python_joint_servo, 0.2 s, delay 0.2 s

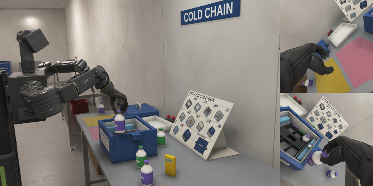R joints 111 85 -95 133 74 -76 50, 432 -306 260, 0 0 -100, 100 0 0, 14, tips 13 24 105, 20 51 105, 5 51 105, -9 36 47, -18 35 43. L joints 138 79 -126 131 75 -70 53, 446 294 259, 0 0 -100, -100 0 0, 34, tips 12 -16 104, 20 -62 105, 5 -63 105, -8 -34 55, -18 -33 50. Torso joints 724. Base. Camera 129 -1454 563, 33 93 -18, 94 -34 -4
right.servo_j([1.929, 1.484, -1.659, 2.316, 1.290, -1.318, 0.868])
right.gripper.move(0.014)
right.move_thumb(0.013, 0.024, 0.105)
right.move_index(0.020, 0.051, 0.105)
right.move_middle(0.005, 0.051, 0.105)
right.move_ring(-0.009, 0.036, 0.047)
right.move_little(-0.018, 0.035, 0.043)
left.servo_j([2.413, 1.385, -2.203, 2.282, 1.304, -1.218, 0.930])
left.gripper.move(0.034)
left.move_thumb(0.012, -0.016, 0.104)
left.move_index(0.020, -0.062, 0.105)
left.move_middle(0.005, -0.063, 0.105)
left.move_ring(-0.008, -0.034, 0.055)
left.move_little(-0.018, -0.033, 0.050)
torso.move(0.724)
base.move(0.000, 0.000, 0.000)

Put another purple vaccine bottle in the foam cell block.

right.servo_j([1.967, 1.235, -1.729, 2.336, 1.231, -1.347, 1.145])
right.gripper.move(0.000)
right.move_thumb(0.014, 0.042, 0.099)
right.move_index(0.019, 0.044, 0.103)
right.move_middle(0.005, 0.042, 0.101)
left.servo_j([2.415, 1.386, -2.202, 2.282, 1.307, -1.219, 0.928])
left.move_thumb(0.013, -0.016, 0.104)
